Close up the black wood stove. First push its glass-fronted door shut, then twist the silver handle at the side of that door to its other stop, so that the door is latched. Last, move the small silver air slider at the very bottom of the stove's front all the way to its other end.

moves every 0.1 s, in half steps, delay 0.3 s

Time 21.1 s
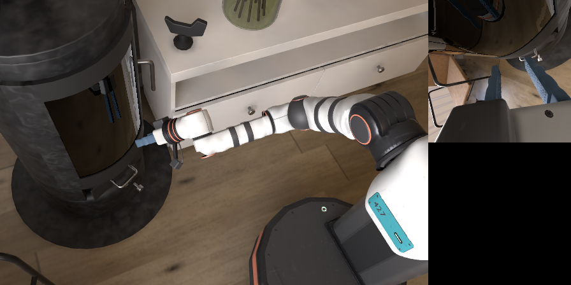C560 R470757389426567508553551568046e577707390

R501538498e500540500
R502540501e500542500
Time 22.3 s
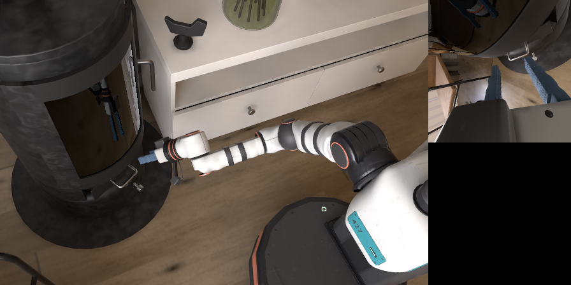C560 R470785389426567508553551568046e577736389

R500542500e499542497
R500540500e499542497
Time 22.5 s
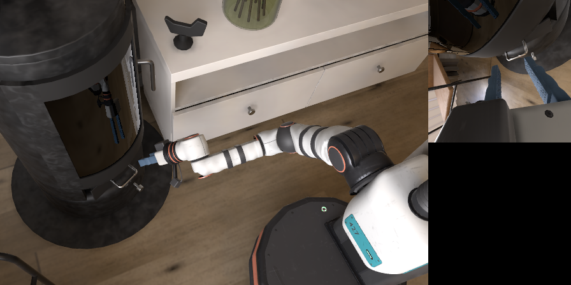C560 R470789389426567508553551568046e577740390

R501538498e500540500
R501540498e501542498
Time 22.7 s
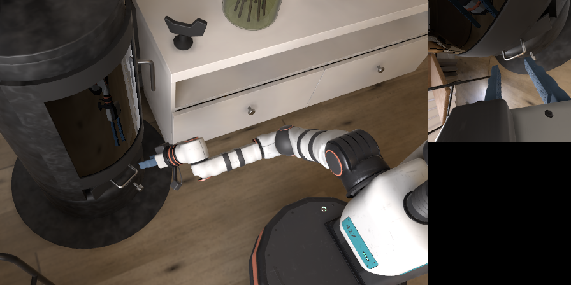C560 R470794389426567508553551568046e577745389

R500540500e500540500
R500536500e499540502
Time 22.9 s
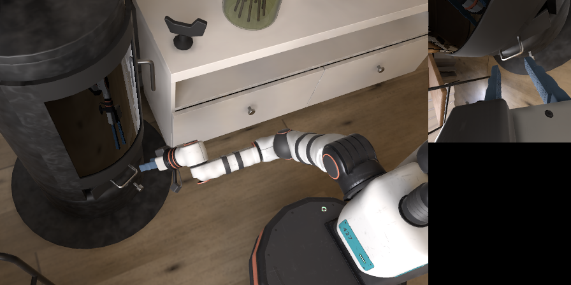C560 R470798389426567508553551568046e577749389

R503538499e502540501
R503538499e500540500
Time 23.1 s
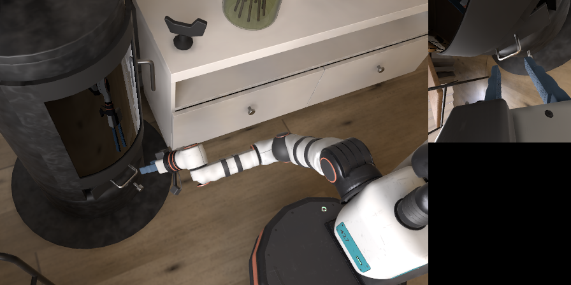C560 R470803389426567508553551568046e577754389

R500538500e498540499
R500540500e498542499
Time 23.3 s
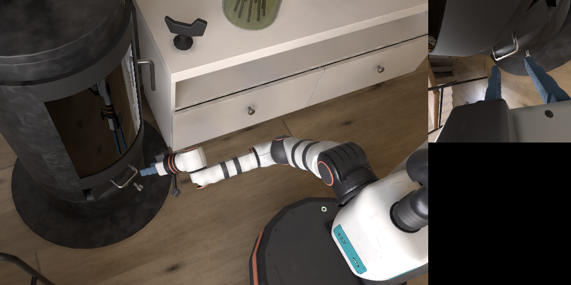C560 R470806389426567508553551568046e577756389

R500540500e500542500
R500540500e501542498
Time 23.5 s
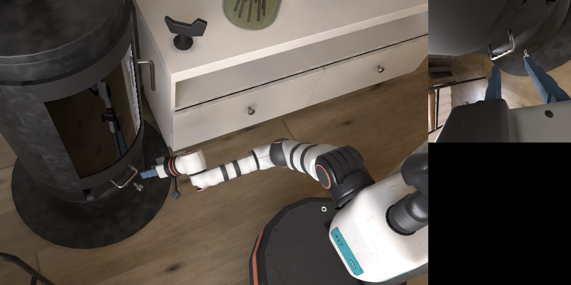C560 R470812389426567508553551568046e577763390

R500538500e501540498
R501538498e501540498
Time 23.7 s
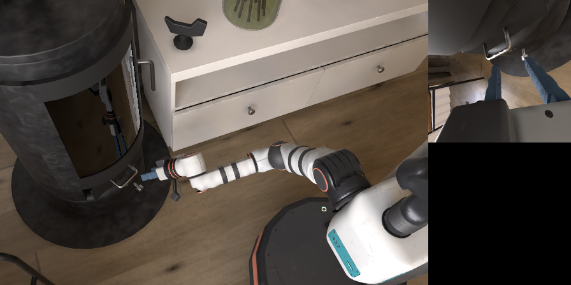C560 R470816389426567508553551568046e577768390

R501538498e501540498
R500538500e500540500
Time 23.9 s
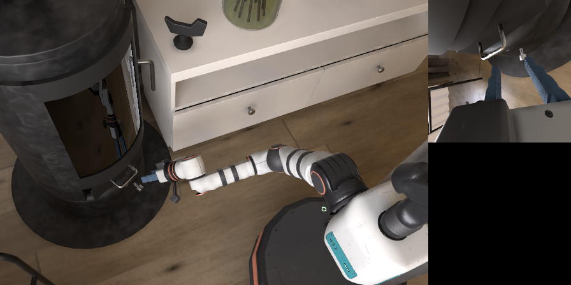C560 R470821389426567508553551568046e577772389

R500540500e500540500
R500540500e500542500
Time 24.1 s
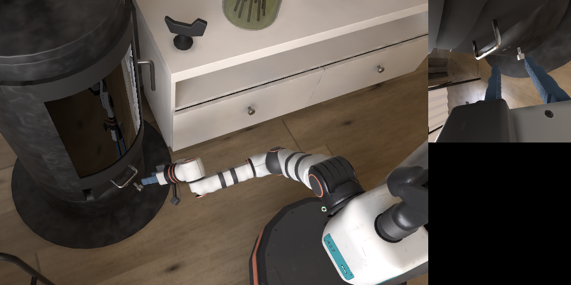C560 R470825389426567508553551568046e577776389

R500538500e500542500
R501534498e501538503
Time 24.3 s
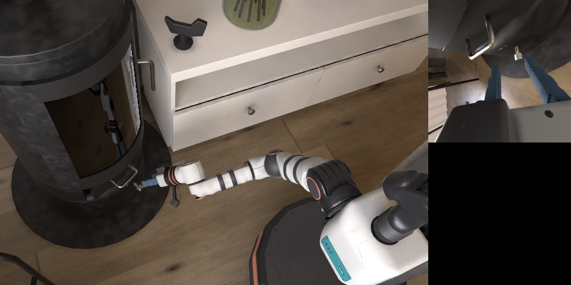C560 R470830389426567508553551568046e577781389

R503528499e502534505
R502522501e499528506
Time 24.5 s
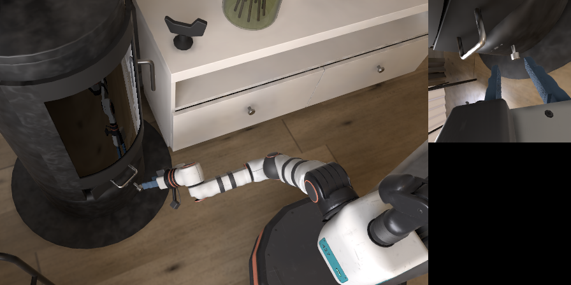C560 R470834389426567508553551568046e577786390

R500516500e499520502
R498510499e498512499
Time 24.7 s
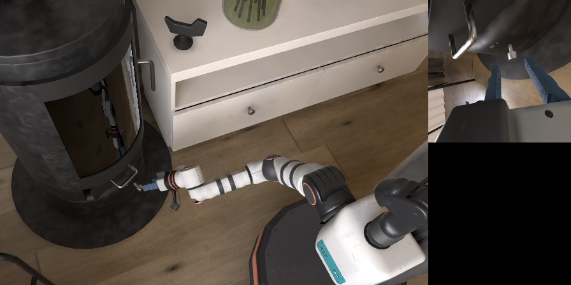C560 R470838389426567508553551568046e577789390

hold
hold
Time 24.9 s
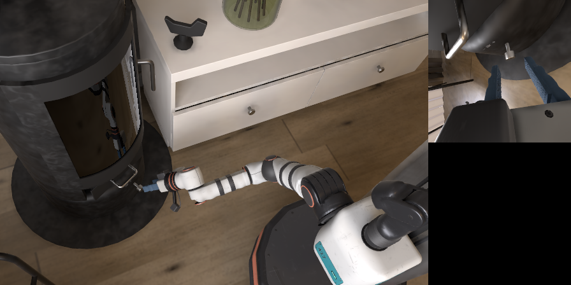C560 R470839389426567508553551568046e577791391

hold
R488514503
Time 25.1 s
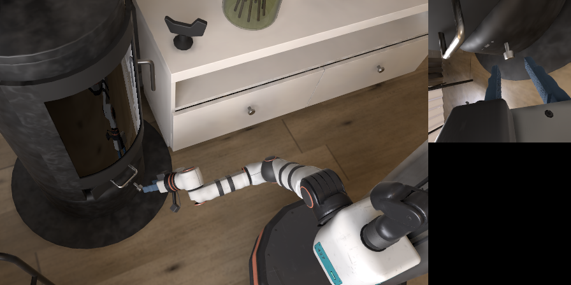C560 R470840389426567508553551568046e577792391

R473528508500502500497
R467536510500502500497
R468536508502500501500
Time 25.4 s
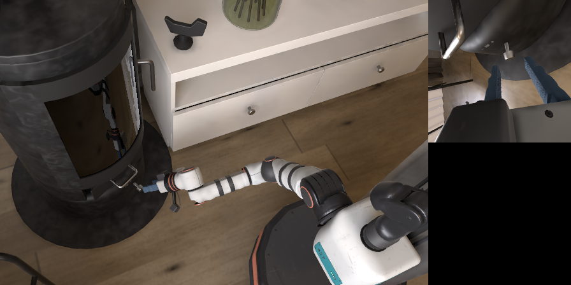C560 R470840390426567508553551568046e576793389

R473532506
R482524505502502501490
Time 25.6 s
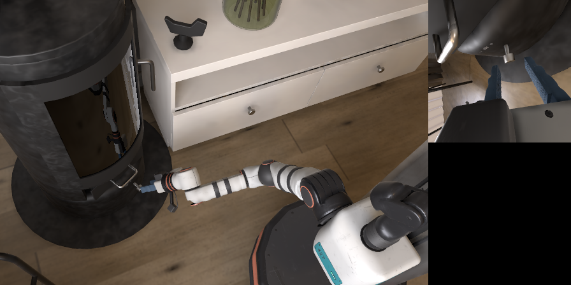C560 R466844391426567508553551567046e572795384

R492516508
R499508508
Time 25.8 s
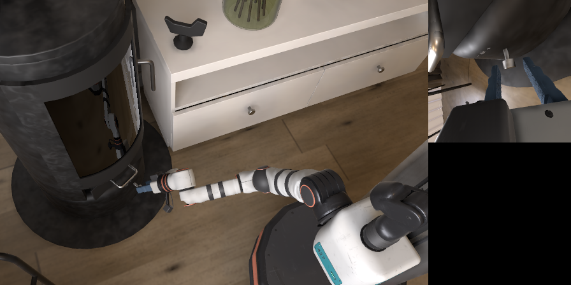C560 R462848391426567507553551568043e568795379

hold
R502500501
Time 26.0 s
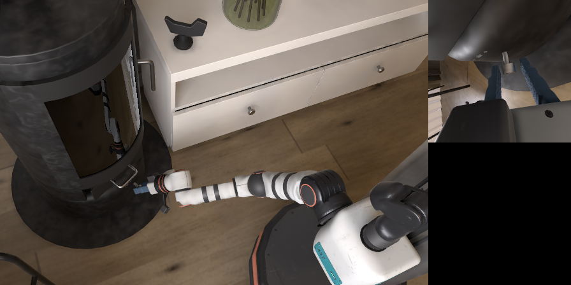C560 R461851392426567508553551568033e566795377

hold
R502500501500500500467
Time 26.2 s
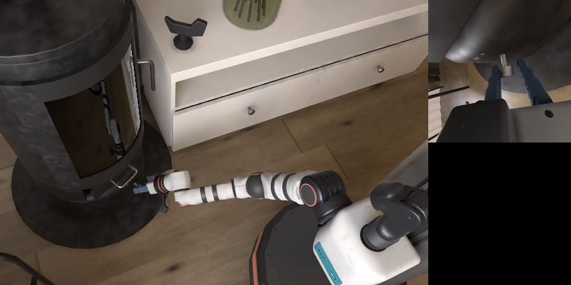C560 R461851393426567508553551568033e565795377

hold
hold
hold
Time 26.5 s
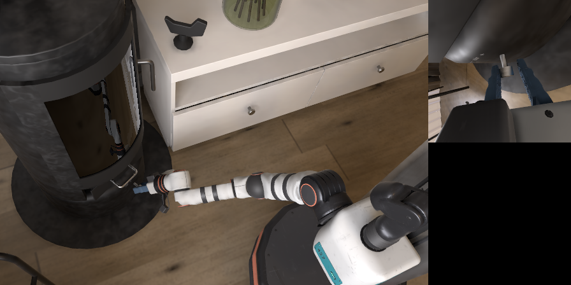C560 R461851393426566508553551568033e565795377

hold
hold
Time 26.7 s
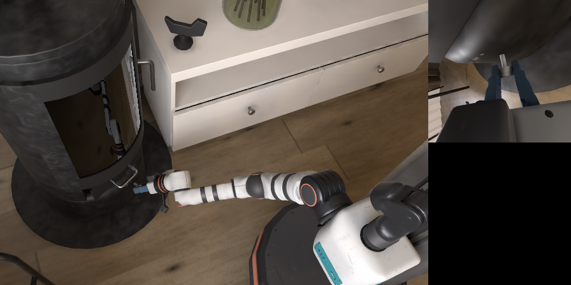C560 R461851393426566508553551568023e565795377

R492500488
R484500478
R475500467
R472500464
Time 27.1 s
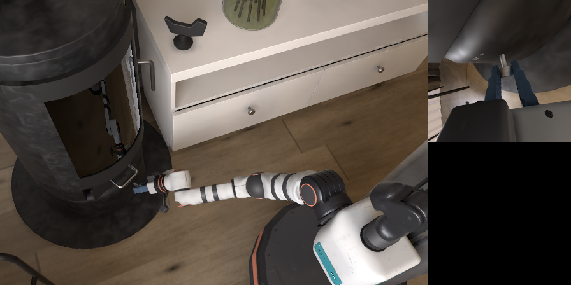C560 R460851392426566508553551568023e565795376

R472500464
R475500467
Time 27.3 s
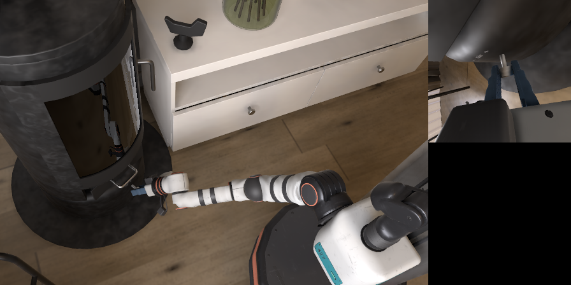C560 R458851390426566509553551568023e563795375

R481500474
R486500481
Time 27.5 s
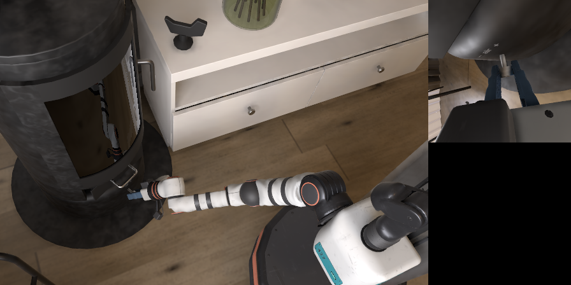C560 R454851385426566509553550568023e558794368

R492500488
hold
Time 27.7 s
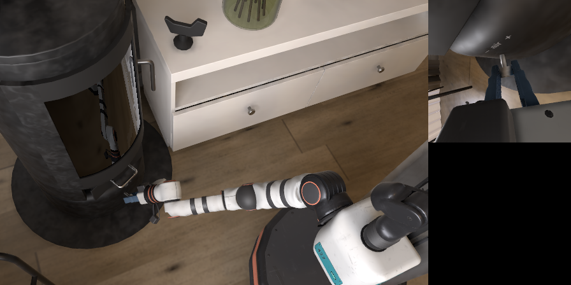C560 R452851382426566509553550568023e555793365

hold
R499500497498500499525
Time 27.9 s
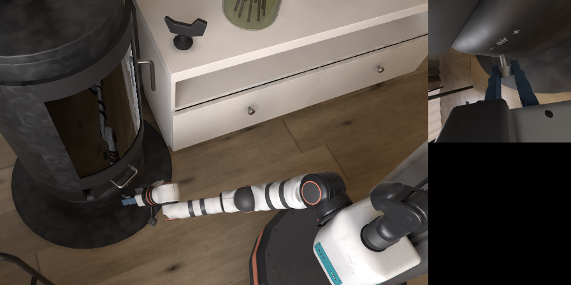C560 R451851381426567509553550568023e555792364

hold
hold
hold
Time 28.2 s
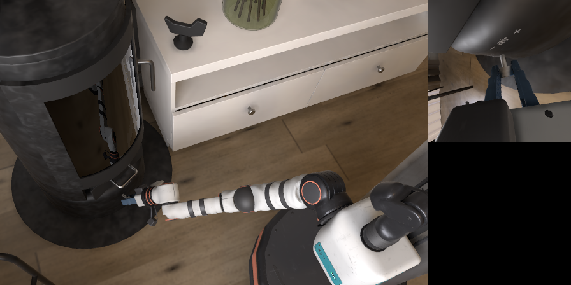C560 R451851381426567509553550568023e555792364

R503496499499500502509
R514486493
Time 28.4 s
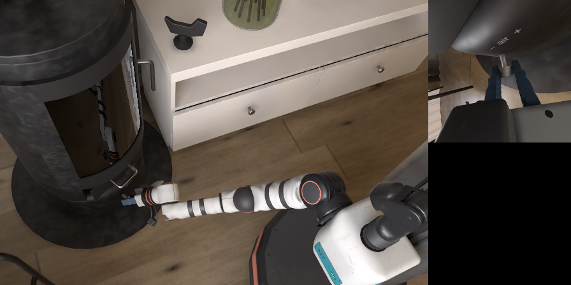C560 R451852381426567509554550568043e554792364

R529474484500500500519
R535464474
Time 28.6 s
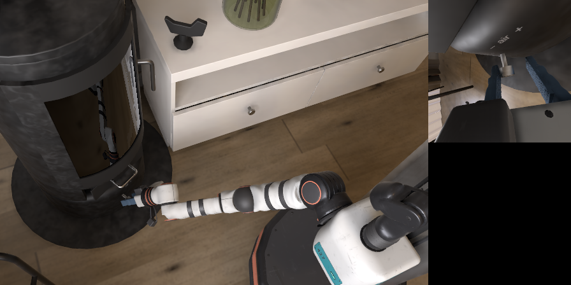C560 R451852380426567508553551568053e555792364

R537458466500498500524
R532460462
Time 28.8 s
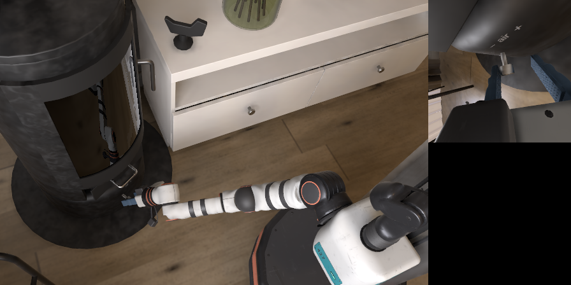C560 R452851380426567508553551567057e557794365

R522466464
R511480479
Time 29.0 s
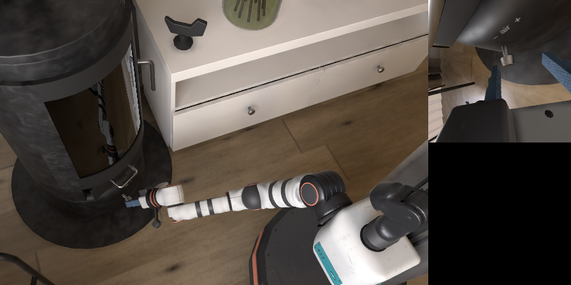C560 R457845376426567509554551567081e566798370

hold
hold
